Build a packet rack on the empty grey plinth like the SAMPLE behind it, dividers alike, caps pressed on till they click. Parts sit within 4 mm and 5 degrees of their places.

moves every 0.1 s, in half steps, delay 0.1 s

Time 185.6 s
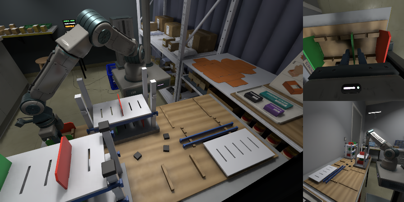C539 R392641348500600499466501594013e450531388

R500500500
hold
hold
R500482500
R502460501500498500500
R508432502501488498500
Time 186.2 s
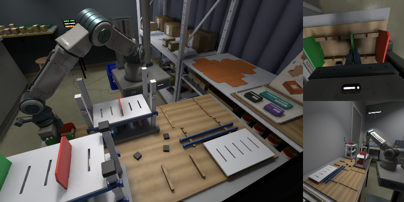C539 R391639348500600499466501594003e450530389

R517414505499474497500
R536398512497466495500
R555390520496466492500e536424560
R569388526495470490500
R577392529495472488500
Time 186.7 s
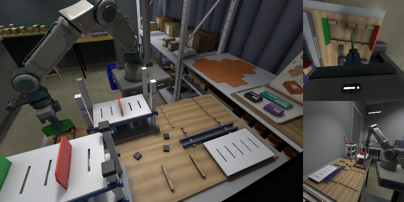C539 R400616351504600497446505584003e456516399

R584400533497470489500
R589410537501466492500
R598420542504460495500
R602430547504454499500
R608444551507448504500
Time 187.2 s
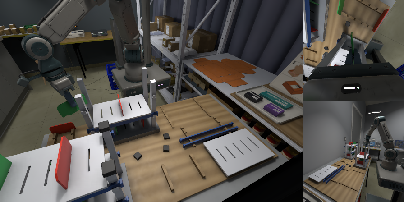C539 R422593361511599498424510564003e465499420

R613456553508442509500
R616470552509438511500
R616480550506436513500
R618494544505436512500
R619510536501436509500
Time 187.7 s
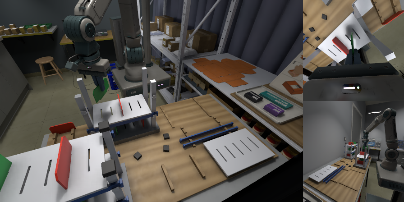C539 R450584373501600507402499519003e473489443

R610536523501440504500
R592558513502446501500
R563572506502456501500
R535574503502466501500
R513558500500480500500
